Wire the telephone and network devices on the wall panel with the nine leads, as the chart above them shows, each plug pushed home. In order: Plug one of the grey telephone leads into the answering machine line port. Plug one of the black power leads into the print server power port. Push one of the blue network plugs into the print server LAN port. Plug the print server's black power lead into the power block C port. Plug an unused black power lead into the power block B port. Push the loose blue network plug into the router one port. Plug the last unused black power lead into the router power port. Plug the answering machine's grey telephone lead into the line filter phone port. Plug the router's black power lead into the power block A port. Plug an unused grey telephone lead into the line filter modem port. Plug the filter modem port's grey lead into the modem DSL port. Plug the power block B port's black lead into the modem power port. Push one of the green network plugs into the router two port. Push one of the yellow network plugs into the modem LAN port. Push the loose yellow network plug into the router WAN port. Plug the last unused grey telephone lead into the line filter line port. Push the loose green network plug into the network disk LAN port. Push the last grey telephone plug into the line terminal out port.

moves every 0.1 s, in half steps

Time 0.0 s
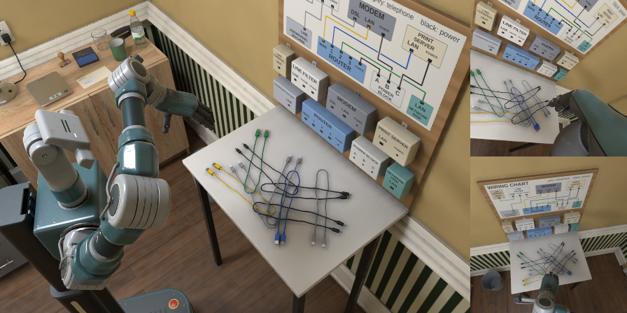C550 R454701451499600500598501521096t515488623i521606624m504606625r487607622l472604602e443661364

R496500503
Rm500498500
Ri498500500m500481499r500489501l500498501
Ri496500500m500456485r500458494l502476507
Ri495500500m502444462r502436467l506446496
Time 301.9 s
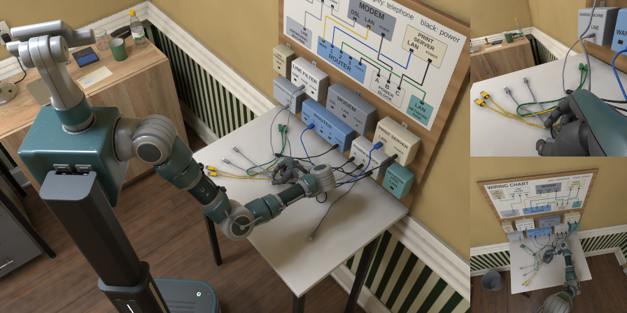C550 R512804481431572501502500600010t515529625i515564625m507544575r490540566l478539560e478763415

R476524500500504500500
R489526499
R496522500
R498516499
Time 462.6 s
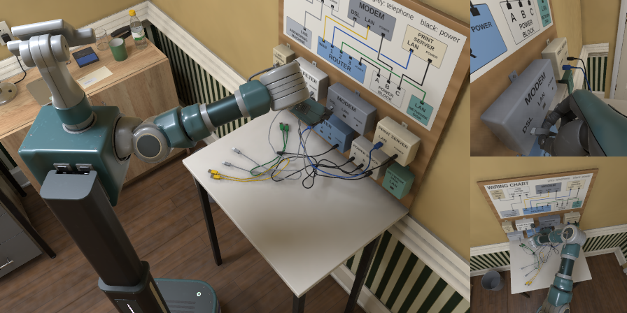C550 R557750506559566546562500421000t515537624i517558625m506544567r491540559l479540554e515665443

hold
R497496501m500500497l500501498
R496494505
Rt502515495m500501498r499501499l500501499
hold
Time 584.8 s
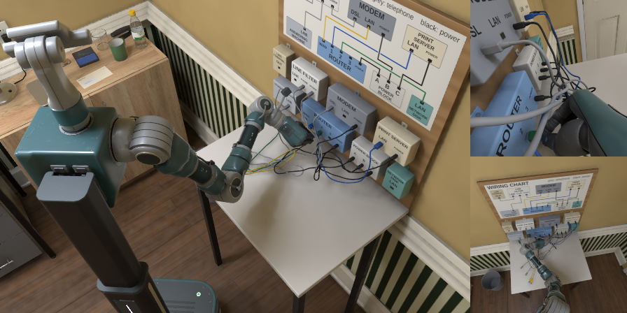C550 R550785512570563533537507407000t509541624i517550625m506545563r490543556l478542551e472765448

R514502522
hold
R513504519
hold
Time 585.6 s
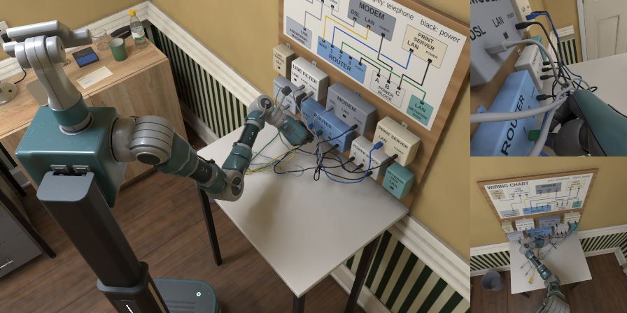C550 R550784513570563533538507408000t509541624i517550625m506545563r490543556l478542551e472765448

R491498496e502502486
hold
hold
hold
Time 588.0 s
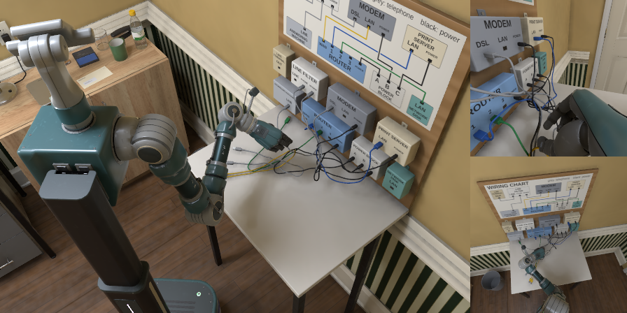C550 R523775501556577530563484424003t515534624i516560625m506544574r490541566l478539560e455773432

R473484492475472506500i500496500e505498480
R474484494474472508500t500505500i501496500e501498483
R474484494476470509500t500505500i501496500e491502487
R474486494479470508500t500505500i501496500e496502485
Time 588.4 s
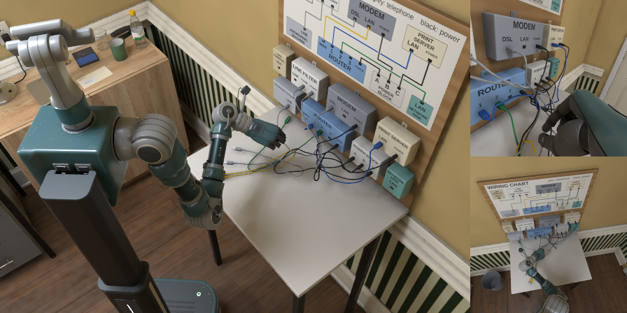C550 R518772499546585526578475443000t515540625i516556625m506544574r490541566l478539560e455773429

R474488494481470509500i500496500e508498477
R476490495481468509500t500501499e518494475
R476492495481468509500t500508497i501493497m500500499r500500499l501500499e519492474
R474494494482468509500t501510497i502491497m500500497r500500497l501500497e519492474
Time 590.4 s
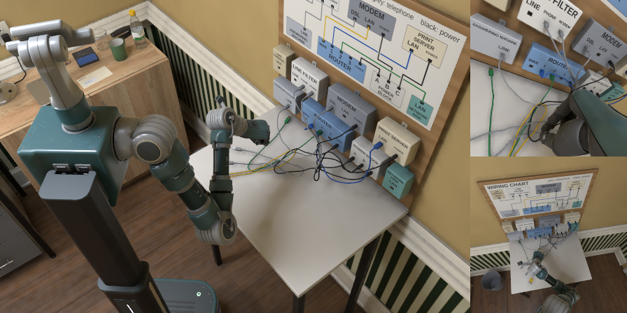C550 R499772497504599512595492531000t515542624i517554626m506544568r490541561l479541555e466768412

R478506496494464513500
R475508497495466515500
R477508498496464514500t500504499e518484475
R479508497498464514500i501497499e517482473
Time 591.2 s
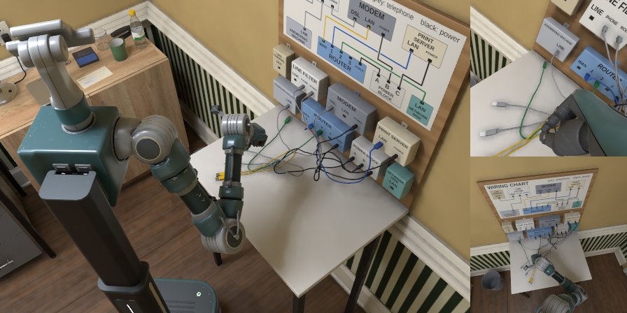C550 R490776495480598503567512573000t515543624i517554626m506544568r490541561l479541555e471762402

R479516497503466517500
R479518497503466517500
R479518497505466518500t500503498
R481520498507466519500
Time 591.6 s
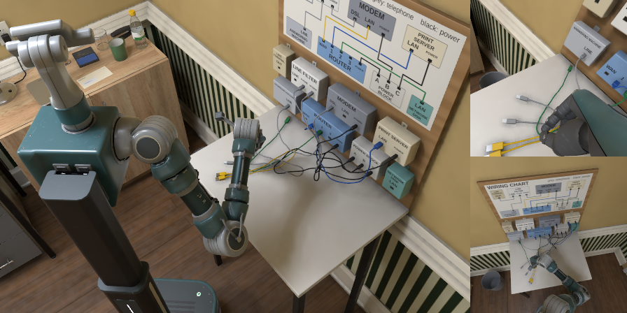C550 R485780495467595498545517588000t515543624i517554626m506544568r490541561l479541555e473760399

R481522498507466519500
R481524498507468519500
R483526499509468518500
R483528499511468519500
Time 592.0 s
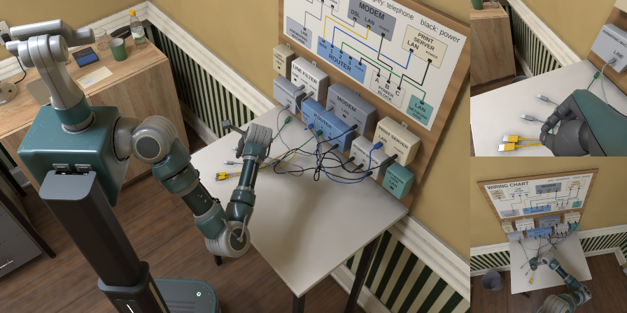C550 R482784494456590494520516597000t515542623i517554626m506544568r490541561l479541555e474759398

R483530499510468520500
R483532499512470521500
R483534499513472519500
R482538496513472519500
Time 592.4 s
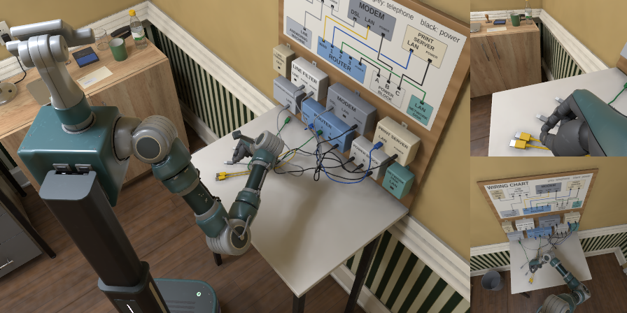C550 R478791494445583490497509600000t515542623i517554626m506544568r490541561l479541555e475759400

R482542496513474519500
R483542499512478517500
R481542498506486510500
R482538496
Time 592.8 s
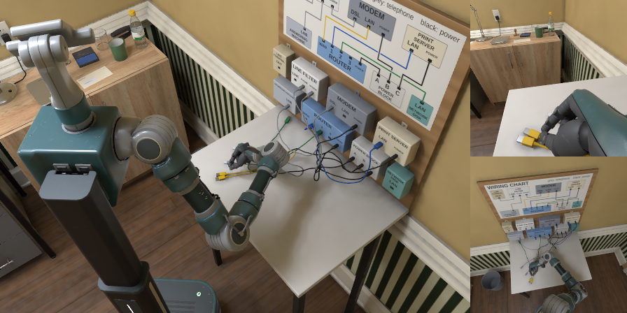C550 R474800493437577487480500598000t515542623i517554626m506544568r490541561l479541555e474761404

R486524496
hold
hold
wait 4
R500500500
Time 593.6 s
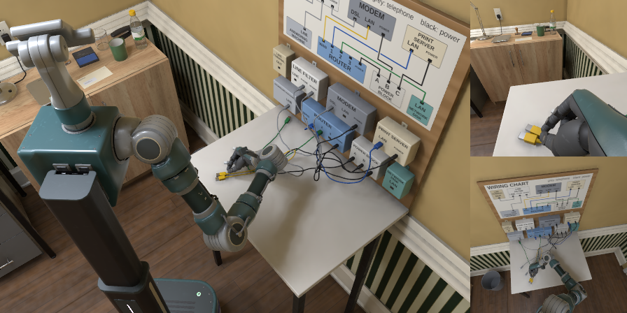C550 R473803492437577487480500598000t515542623i517554626m506544568r490541561l479541555e473762404

hold
hold
hold
R483500494
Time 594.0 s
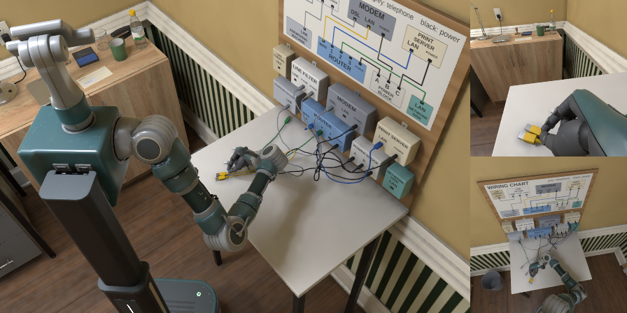C550 R473803493437577487480500598000t515542623i517554626m506544568r490541561l479541555e473762404

R468500487502498501500
R461506484
R467510486
R477518492
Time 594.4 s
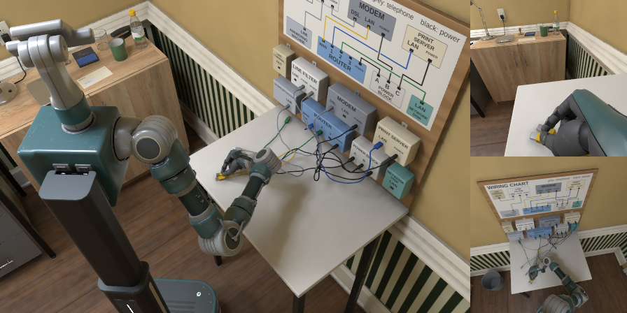C550 R467804490437577487479500598000t515542623i517554626m506544568r490541561l479541555e469763400

R488520497
R496518500
R497514501
R498508499
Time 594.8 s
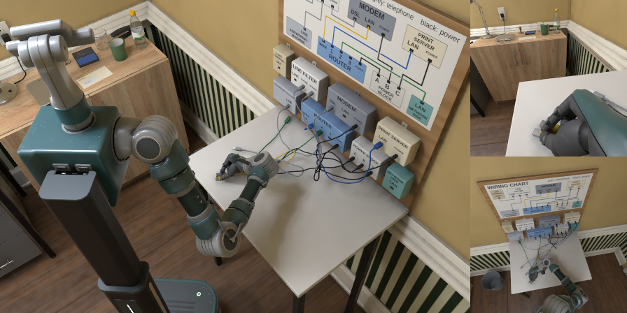C550 R466807490437577487479499598000t515542624i517553626m506544568r490541561l479541555e467763400

R498506499i500497499
Rt501504499
hold
R497504496i500498499
R500504491
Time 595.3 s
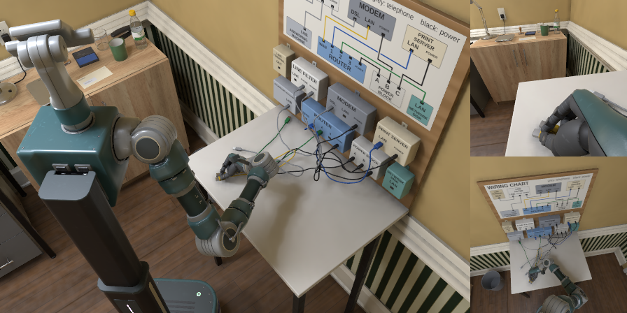C550 R466808490437577487479499598000t515541624i517553625m506544568r490541561l479541555e468763401

R501504483
R502504477
R502504477
R502504477
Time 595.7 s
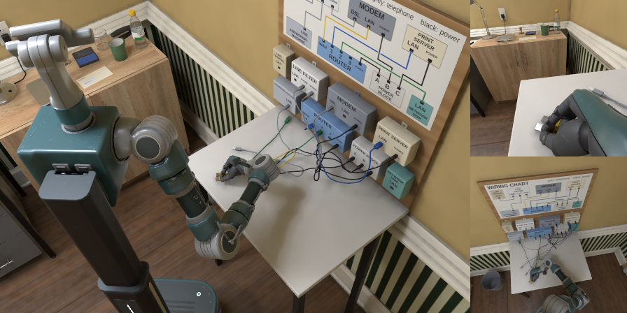C550 R466807487437577488479499598000t515542624i517554625m506544568r490541561l479541555e467762398

R500504480
R499500488
hold
R498492499t500501500i500499500m500500501r500500501l500499501
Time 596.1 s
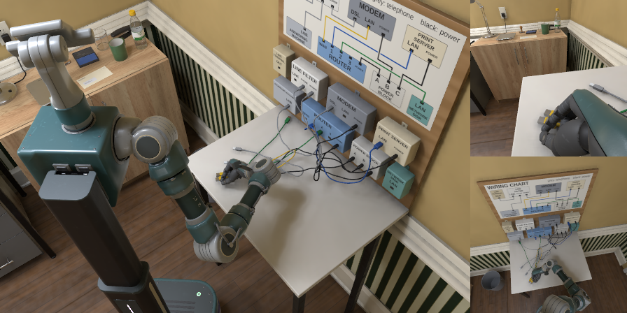C550 R467808484437577487479499598000t515542624i517554625m506544568r490541561l479541555e466762396

R500484500t500496500i500503500m500500502r500500502l501499503
R500482500t500488500i499510500r499501503l500498503
R498484499t500484500i499514500m500500502r499500503l501499503
Rt500487500m500500502l500500502
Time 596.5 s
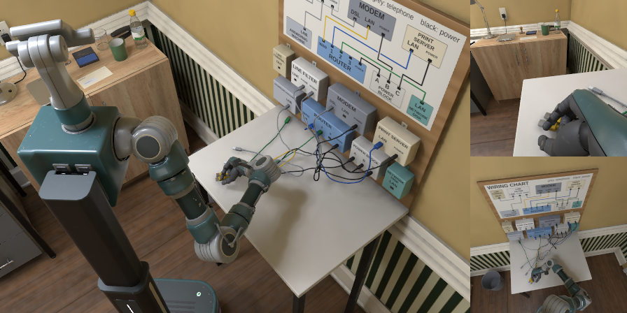C550 R467805484437577487479500598005t515533624i516562625m506544570r490542563l479539558e467761395

Rt500493500i499506500m500500502
R497500501t500498500m500500502r500499501
Rm500500502
Rt500501500m500500502
Rr500500501
R496500503
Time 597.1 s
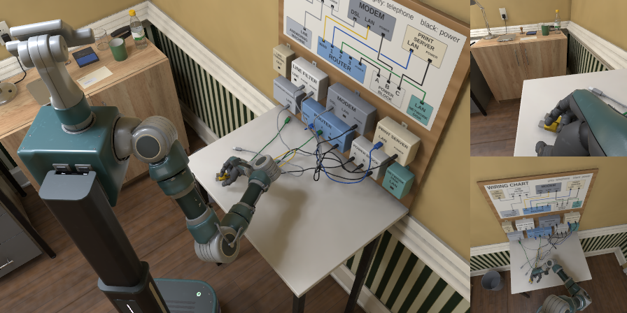C550 R467805484437577487479500598014t515526624i515568625m506543574r490541565l479539559e467761395

R488502512
R479506521
R483510518
R491514509
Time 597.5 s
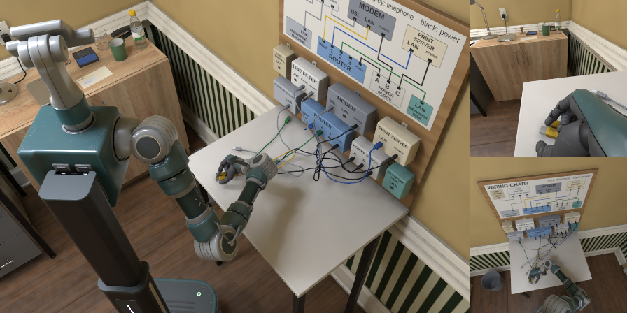C550 R464806487437577487479500598014t515527624i515568625m506544574r490541566l479539559e467762397

R497514501
R499512502
R498508504
R498508508
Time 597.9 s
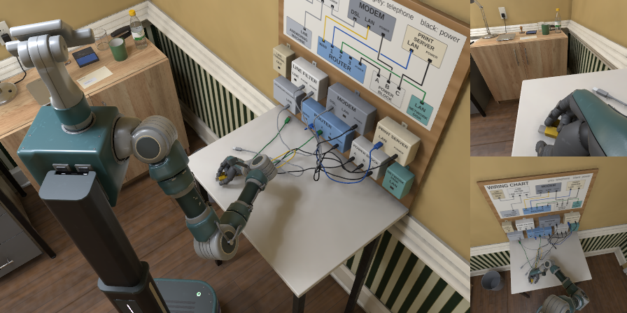C550 R464808487437577487479499598013t515527624i516567625m506544574r490541566l479539559e466763398

R498512510
R499514511i499502501
R505510509
R510504507e502506514
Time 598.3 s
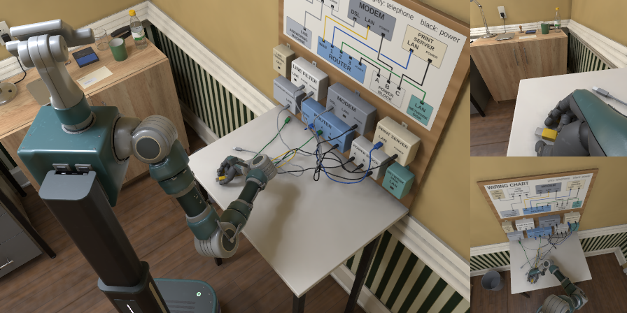C550 R464810489437576487479499598014t516527624i515567626m506544574r490541566l479539559e467764400

R513502506i500499499
R512502503t499505499i500494498m500500499r500500499
R508502502t500509498i501490497m500500497r500500497l501500497
Rt500513497i502487497
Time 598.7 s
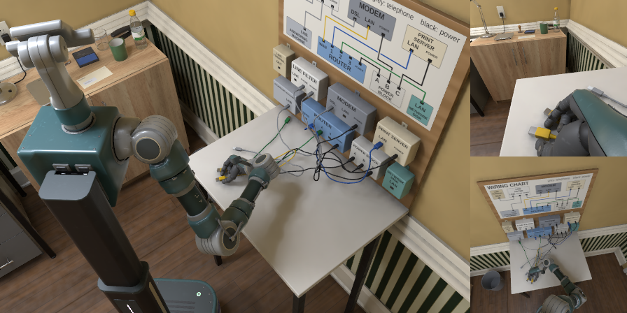C550 R467810490437577487479500598007t517531623i516562624m506544573r490541565l479539559e467764402

Rt500513496i502488496m500500497r500500497
Rt499503499i500496499m500500497r500500497l501500498
Rt498497501i499502501m500500497l500500498
R498500499t499497501m500500497r500500497l500500498
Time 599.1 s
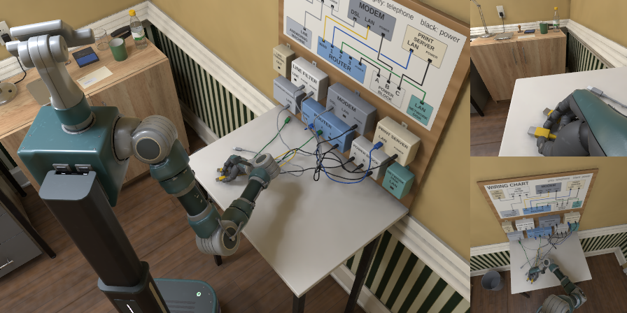C550 R467810490437577487479500598004t516533623i516560624m507544569r490540561l479539555e467764402

Rr500501498l500501499
Rt499499500i500499500m500500499r500501499
Rt499500500m500500501r500500501
Rt500500499i500500499l500499501
Rt500499500i500501500
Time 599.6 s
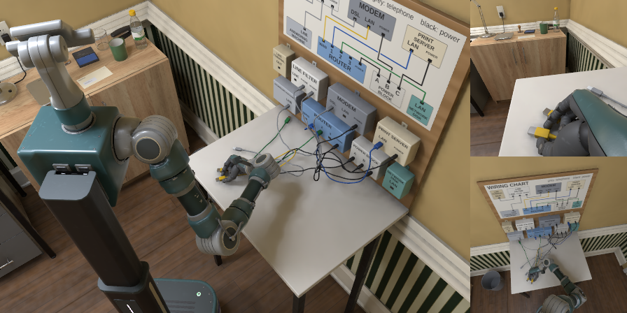C550 R467810490437577487479500598006t516532623i516560624m507544568r490541560l479540554e467764402

Rt500498500i500503500
Rt500497500i500504500
Rt500496500
Ri499504500
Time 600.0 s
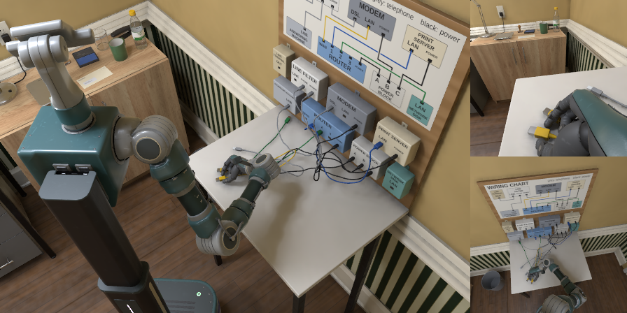C550 R467811490437577487479500598010t517529623i516564624m507544568r490540561l478539555e467764402

Rt499497501i499503501
R498502499
R498504499
hold
hold
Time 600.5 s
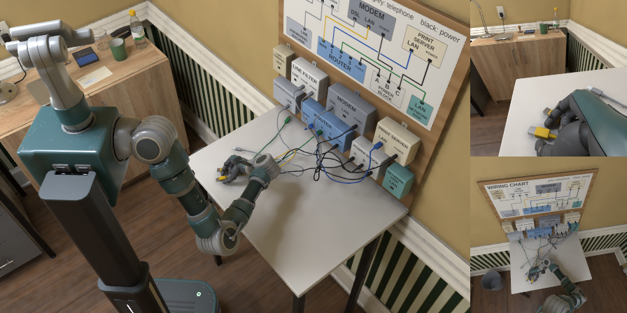C550 R467810490437577487479499598011t517528623i516565624m507544568r490540561l478539555e467764402

R498504499504500502500
R498504499506500501500t497499501i499502501m500500506r500500505l501500505
Rt498502501i500499501
R496504498502500501500i500498501
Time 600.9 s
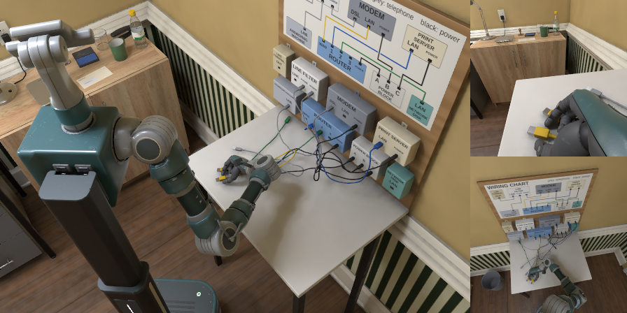C550 R467810490437577489479497598011t518528624i515566625m507543573r490540565l479539559e467764402

Rt497503500i500496500l500500501
R496504500t497504500i500494500
Rt497504500i500494500
Rt497504500i500494500
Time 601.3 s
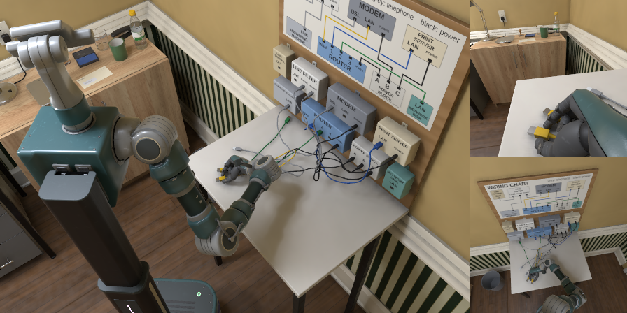C550 R467810490436576489479496598006t518531624i516561626m507544574r490540566l479539560e467764402

Rt497504500i501493500
Rt498501499i501495499
Rt498509497i502490496m500500499r500500499l500500499
Rt499517494i503483493m500500497r500500497l501500497
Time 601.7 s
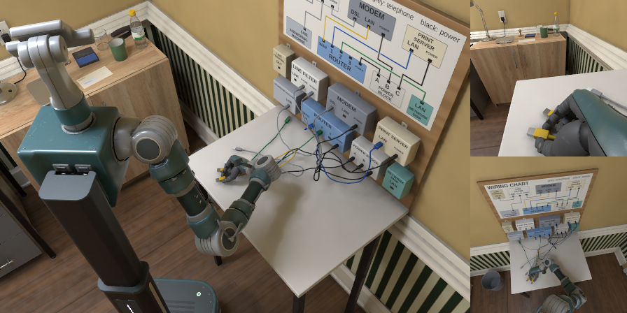C550 R467810490436576489479496598004t518531624i516557626m507544574r490540566l479539560e467764402

Rt500523492i504479491
Rm500500497r500500497
R497506501m500500497r500500497l501500497
Rt499521492m500500497
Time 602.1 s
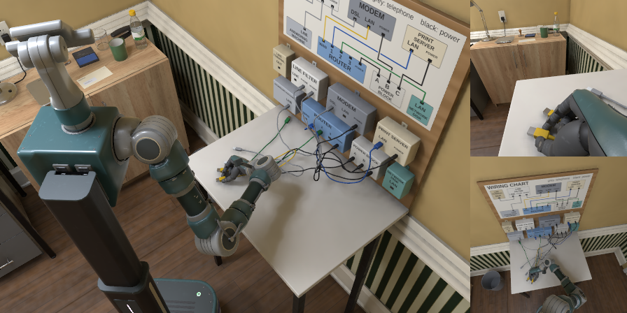C550 R467810490436576489479496598003t518532624i516556625m507544570r490540562l479539556e467764402

R496498500m500500497r500500497
R497488501m500500497r500500497l500500498
R499472502
R504458502t500514495i503485494m500500497r500501497l500501498
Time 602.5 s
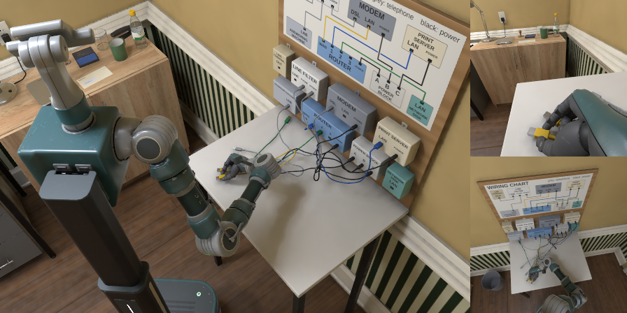C550 R467807490436576489479496598002t517533624i516557626m507544567r490540558l479539553e467764401

R514446502500504500500t500509498i502491497m500500497
R531438506500508500500l500501499
R546438506500520500500m500501498r499501499l500501499
R554442508500532500500m500501498
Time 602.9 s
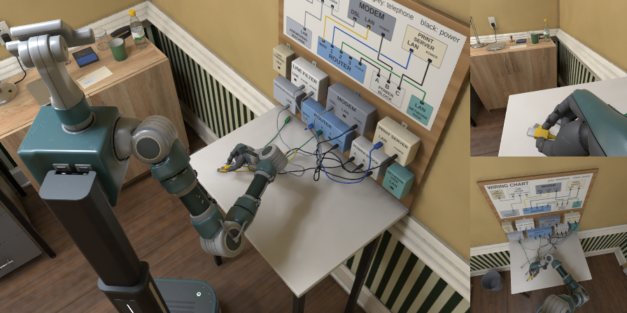C550 R475795492436576496489496599004t517532625i517557626m507545564r490541557l479540552e471762400

R554450508500540500500t501511496i501489496r499501499l500501499
R549456508500540500500r500502499l500501499
R546460506500540500500t501510497i501491497
R541464506500540500500
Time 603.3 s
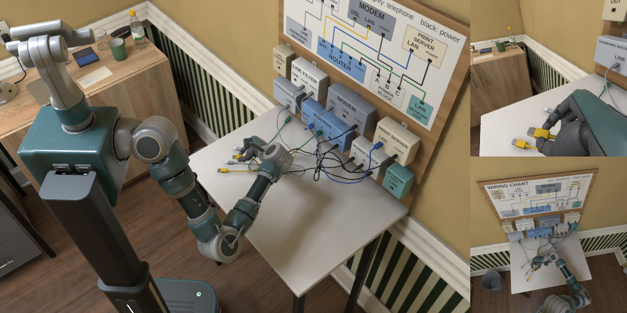C550 R486785494437576515519497598004t517532624i516557626m507545562r490543556l478542551e469761396

R539468505498540499500
R538470504498540499500
R537470506501540498500
R535470505501538498500e477510502
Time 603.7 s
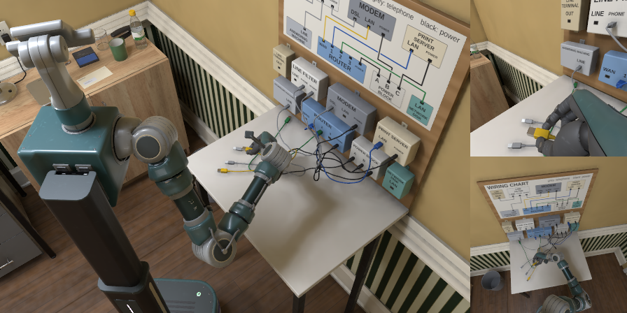C550 R494779496444577532546497589004t517532624i516557626m507545562r490543556l478542551e465761394

R534472507500538500500
R534472507500540500500
R533474505498540499500
R531474504498540499500
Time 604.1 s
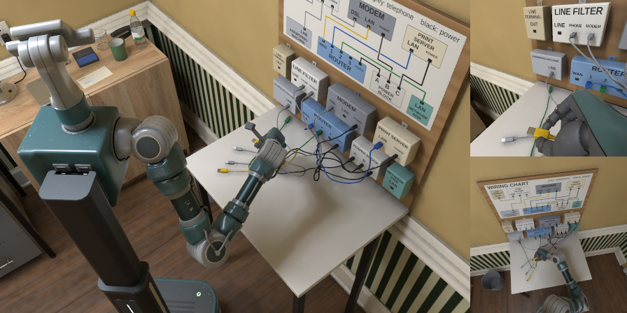C550 R502773498455577545569497572004t517532624i516557626m507545562r490543556l478542551e461764395

R531474504500540500500
R531472506500540500500
R530474503500540500500
R530474503498540499500t502510497i501491497
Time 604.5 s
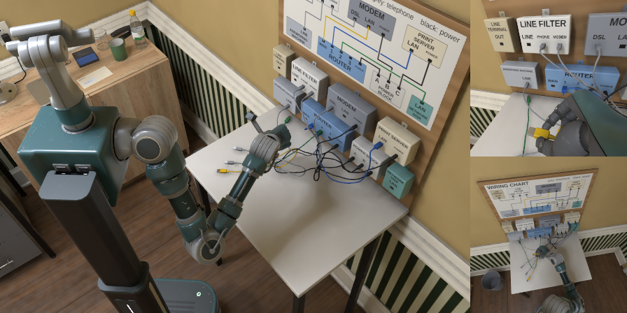C550 R509769499468577555585497553004t517532624i516557626m507545562r490543556l478542551e457767400

R530476503498540499500
R528476502500536500500t502511497i501490497
R517484501500524500500t501510497i501491497
hold
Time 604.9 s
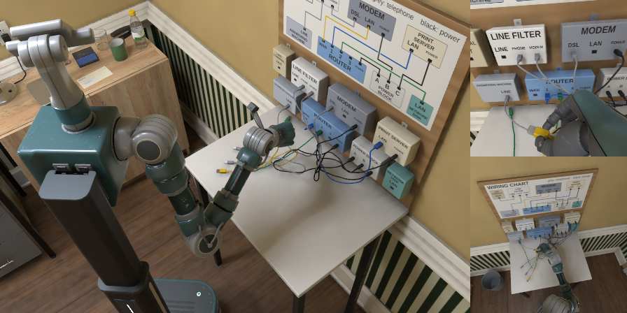C550 R515764500483577561595498530004t519533624i516558626m507545562r490543556l478542551e454770407

hold
Rt499509498
hold
hold
